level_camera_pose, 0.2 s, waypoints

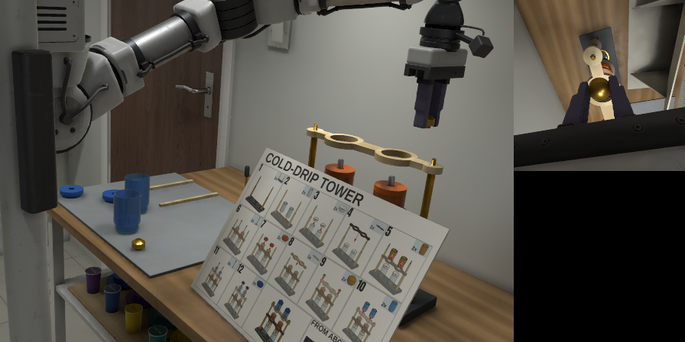R 305 185 951, 0 100 -1, -74 -1 -67, 27. Base. Camera 548, 2 30 95, 100 -8 0
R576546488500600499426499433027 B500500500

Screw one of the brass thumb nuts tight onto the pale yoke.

R582549483500600500426500433019
